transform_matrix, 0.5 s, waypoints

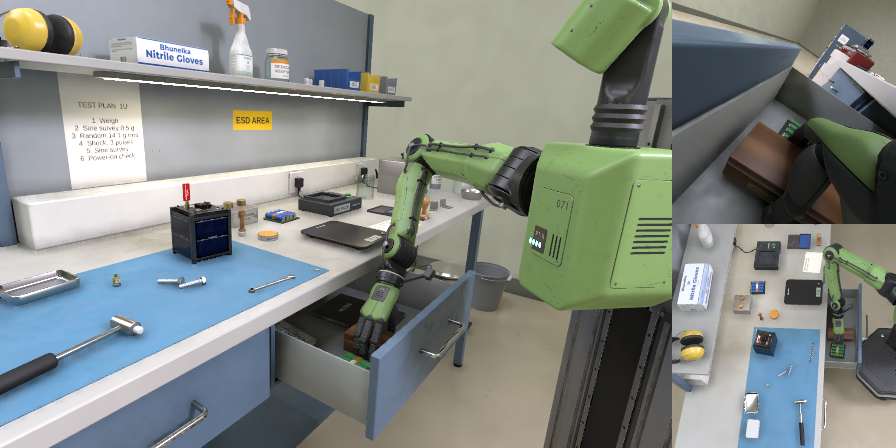R 301 -256 22, -2 4 -100, 70 72 2, 84, tips 15 -1 124, 21 98 126, 4 96 125, -12 98 122. Camera 559 544 532, -17 -95 -26, -99 17 4
matrix: -0.718 0.696 -0.021 0.301 0.695 0.718 0.044 -0.256 0.046 0.017 -0.999 0.022; gripper: 0.084; thumb: 0.015 -0.001 0.124; index: 0.021 0.098 0.126; middle: 0.004 0.096 0.125; ring: -0.012 0.098 0.122

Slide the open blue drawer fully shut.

matrix: -0.718 0.696 -0.022 0.301 0.694 0.718 0.044 -0.255 0.046 0.017 -0.999 0.045; thumb: 0.015 -0.003 0.124; index: 0.021 0.096 0.126; ring: -0.012 0.097 0.122
